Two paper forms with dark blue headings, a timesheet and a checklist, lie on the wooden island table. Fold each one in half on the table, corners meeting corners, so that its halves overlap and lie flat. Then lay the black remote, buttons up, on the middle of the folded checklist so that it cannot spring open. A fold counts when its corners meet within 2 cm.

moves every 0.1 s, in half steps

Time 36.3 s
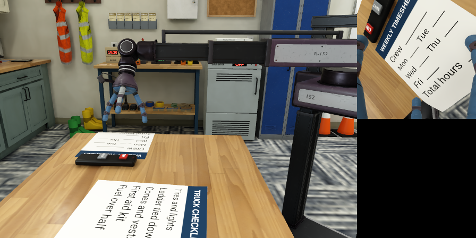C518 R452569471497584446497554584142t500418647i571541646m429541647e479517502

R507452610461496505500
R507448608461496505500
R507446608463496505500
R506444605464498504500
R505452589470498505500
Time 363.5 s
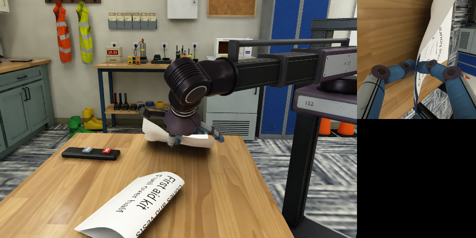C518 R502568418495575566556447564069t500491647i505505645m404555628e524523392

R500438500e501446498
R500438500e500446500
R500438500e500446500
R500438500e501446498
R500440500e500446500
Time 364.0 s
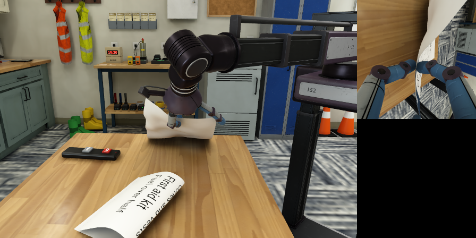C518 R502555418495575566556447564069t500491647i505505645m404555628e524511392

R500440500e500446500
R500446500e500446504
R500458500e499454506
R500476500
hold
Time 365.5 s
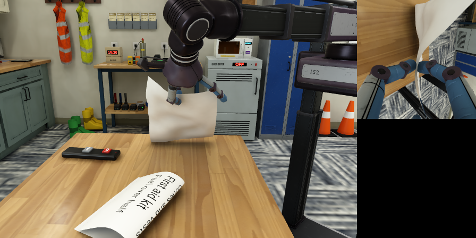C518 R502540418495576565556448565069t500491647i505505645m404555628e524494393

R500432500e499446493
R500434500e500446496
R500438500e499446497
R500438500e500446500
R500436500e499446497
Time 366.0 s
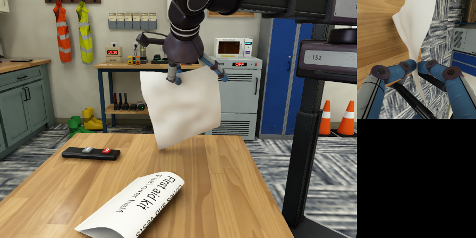C518 R502527418495575566556447564069t500491647i505505645m404555628e524482392

R500438500e500446500
R500440500e500446500
R499438502e500446500
R499440502e500446500
R500440500e500446500
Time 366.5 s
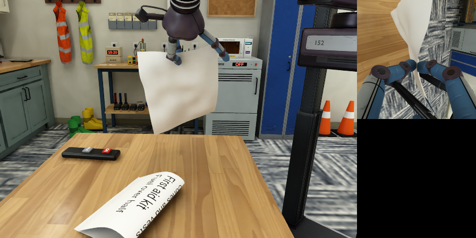C518 R502514418495575566556447564069t500491647i505505645m404555628e524469392

R500444500e499446502
R500454500e500450504
R500470500e500466504
hold
hold
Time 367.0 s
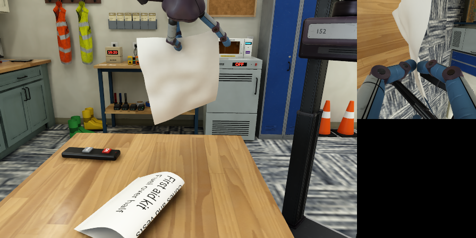C518 R502507418495576565556448565069t500491647i505505645m404555628e524460393

hold
hold
hold
hold
R499510506493502501500
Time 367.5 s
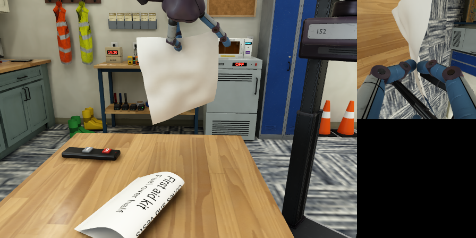C518 R502507418495576565556448565069t500491647i505505645m404555628e524460393

R501520512484502501500
R500534522473502499500
R501540528465502497500
R501542532459502496500
R501540532456502497500
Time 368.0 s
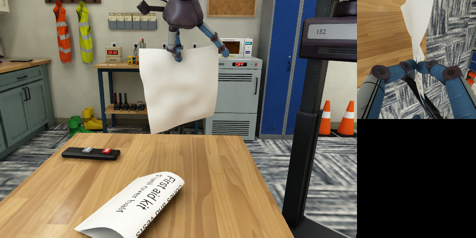C518 R502515422497589546557464574069t500491647i505505645m404555628e525460406

R501534532456502497500
R501530532458502498500
R501524532458502498500
R502520535456502497500
R502512535456502497500
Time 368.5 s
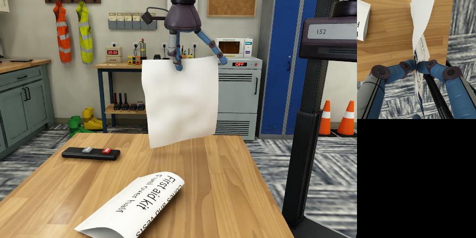C518 R502521429499599514558489581069t500491647i505506645m404555628e526460428

R502506535458502498500
R502500535457502500500
R502496535457502500500
R502490535456500502500
R502484535458500503500
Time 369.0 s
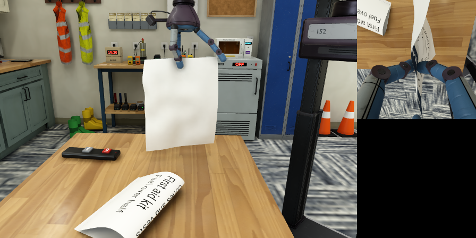C518 R503521435499598481559516579069t500492647i505506645m404555628e527460452

R504480536457500504500
R504474536457500504500
R504468536457500504500
R502462535460500504500
R502456535460500504500
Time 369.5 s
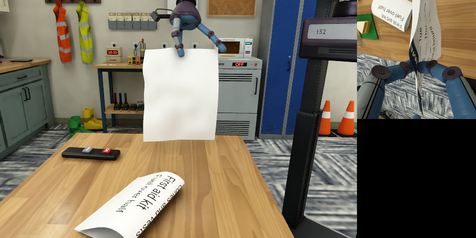C518 R504514442495587451558543570069t500492647i505506645m404555628e531460474

R502452535458500503500
R504448536457500504500
R502446535458500503500
R503450529464500504500
R502460522472500501500
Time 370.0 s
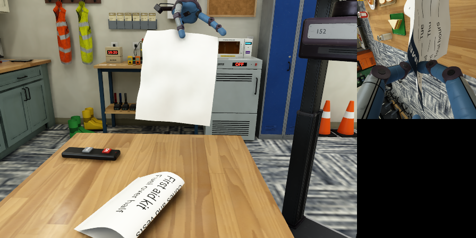C518 R504502449493568427556563554069t500492646i505506645m404555628e534460492

R501476512484500501500
R500490504493500501500
hold
hold
R500500500
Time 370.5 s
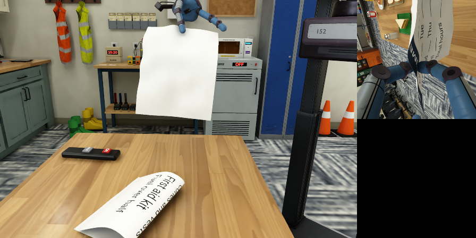C518 R504500450492564424556566550069t500492646i505506645m404555628e534460496

hold
hold
hold
hold
hold
hold
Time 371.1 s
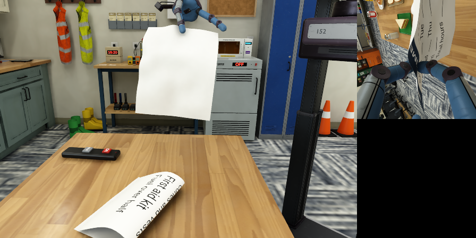C518 R504500450492564424556566550069t500492646i505506645m404555628e534460496

hold
hold
hold
hold
R500504500
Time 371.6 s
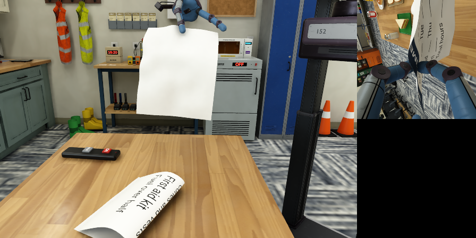C518 R504500450492564424556566550069t500492646i505506645m404555628e534460496

R500514500e500514500
R500528500e500530500
R500544500e498542499
R500556500e499550497
R500568500e498554495
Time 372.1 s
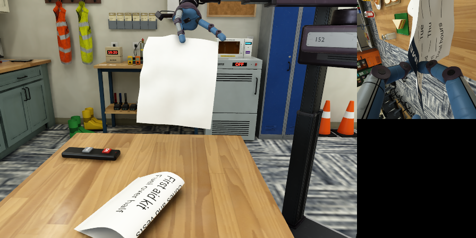C518 R504508450492565424556566551069t500492646i505506645m404555628e534467496

R500568500e498554495
R500564500e499554497
R500562500e498554499
R500560500e498554499
R500560500e498554499
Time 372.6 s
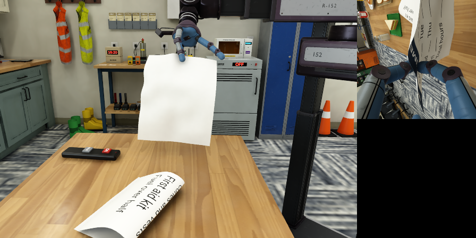C518 R504521450492566425556565552069t500492646i505506645m404555628e534479495

R500562500e498554499
R500560500e498554499
R500562500e498554499
R500560500e498554499
R500558500e498554499
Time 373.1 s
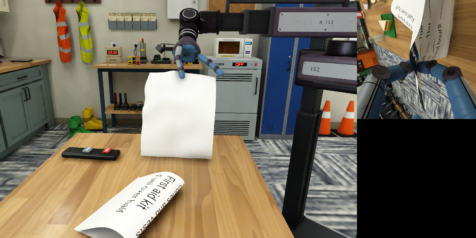C518 R504533450492566425556565552069t500492646i505506645m404555628e534492495

R500552500e499554502
R500542500e500548504
R500528500e499532502
hold
hold
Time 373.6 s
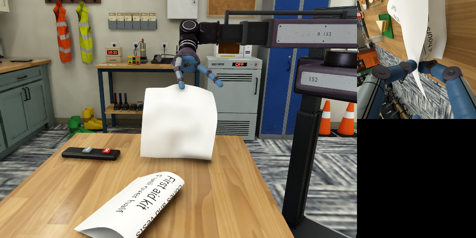C518 R504540450492564424556566550069t500492646i506506645m404555628e534501496

R500498500
hold
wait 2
R502494526496500500500
R504488552493500501500
R506482574490500502500
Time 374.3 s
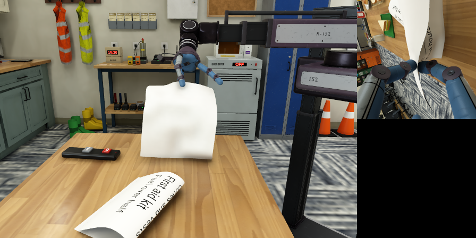C518 R505539455492562422555568548069t500492646i506506645m404555628e535501500

R506482578488500501500
R506482578488498501500
R505482573490498502500
R503488549
R503494524
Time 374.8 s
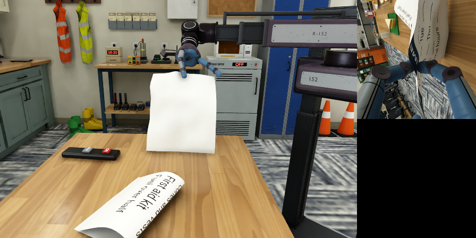C518 R506535470492556418554572544069t500492646i506506645m404555628e536501515

hold
hold
hold
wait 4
R500506500e498506499
R500520500e500520500
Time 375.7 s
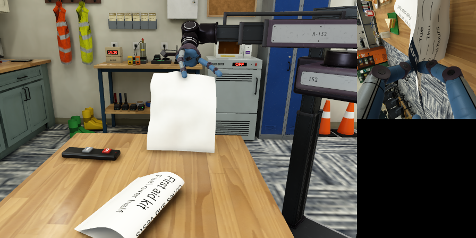C518 R507536470492556418554572544069t500492646i506506645m404555628e536501516

R500538500e498536499
R500554500e498548499
R500566500498500499500e497554496
R500566500e499554497
R500564500e499554497
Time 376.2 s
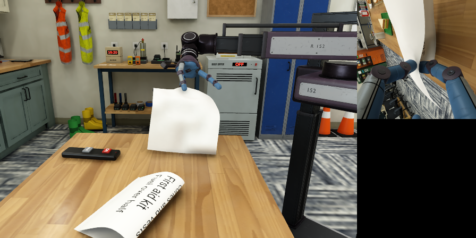C518 R507547470492557418555571545069t500492646i506506646m404555628e536511515

R500560500e500554500
R500560500e500554500
R500560500e500554500
R500558500e500554500
R500548500e501554503
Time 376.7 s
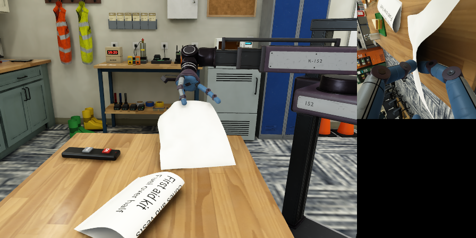C518 R507560470492557418555571544069t500492646i506506646m404555628e536523515

R500532500e501538503
hold
hold
hold
hold
hold
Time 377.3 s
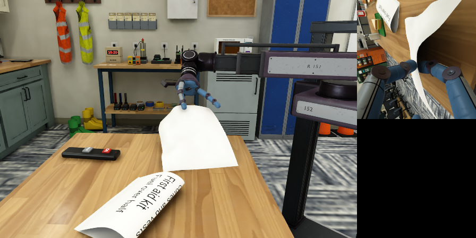C518 R507563470492556417554572543069t500492646i506506646m404555628e536528516

R498522495513500500500
R498542490526500498500
R498554487535500498500
R498556487538500497500
R499554488538502497500
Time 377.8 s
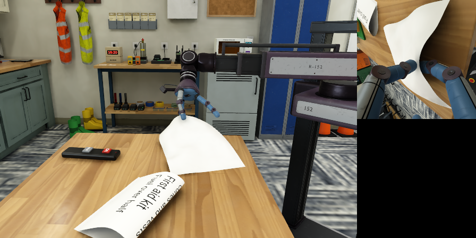C518 R506572469493571430556561557069t500492646i506506646m404555628e535528509

R499550486538502497500
R499546486538500497500
R499540486535500498500
R500528491526500498500
hold
